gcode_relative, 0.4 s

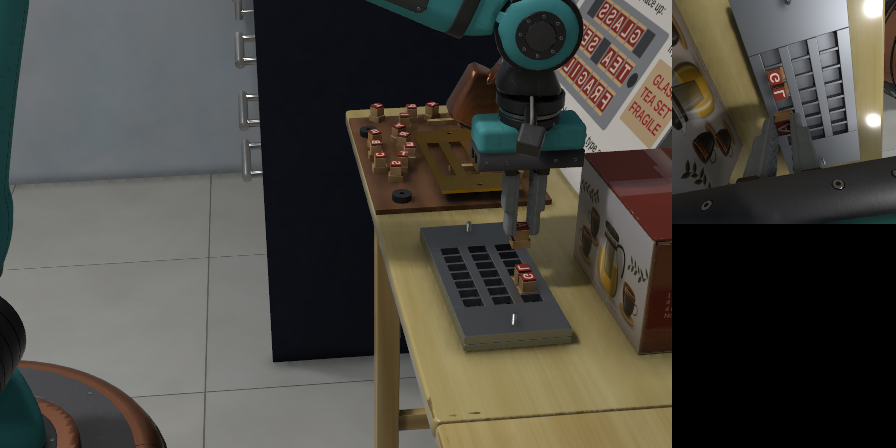R 732 8 81, 0 0 -100, -99 -15 0, 14. Camera 613 -1014 606, -7 88 -46, 100 7 -2

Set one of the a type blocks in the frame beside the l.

G91 G1 X-0.1 Y0.1 Z-4.4 A0.0 B0.0 C1.0 S0.0
